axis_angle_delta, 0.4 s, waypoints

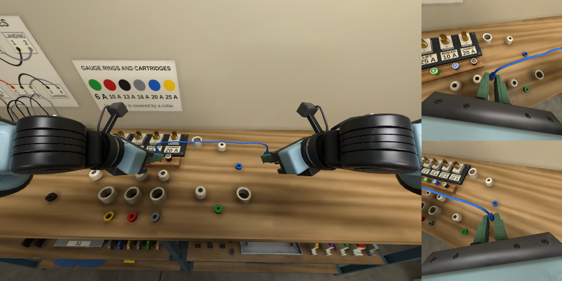R 456 -159 174, 57 33 -75, 50 -87 -1, 12. L 459 152 175, 58 -35 -74, -51 -86 1, 12. Base. Head 0 42. Camera 192 0 472, 74 0 -67, 0 -100 0

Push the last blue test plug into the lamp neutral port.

right position: 0.0 0.0 0.0; gripper: 0.0
left position: 0.0 0.0 0.0; rotation: -0.81 -0.52 0.27 0.1; gripper: 0.0
base: 0.2 5.8 -0.1
head: -0.1 0.0
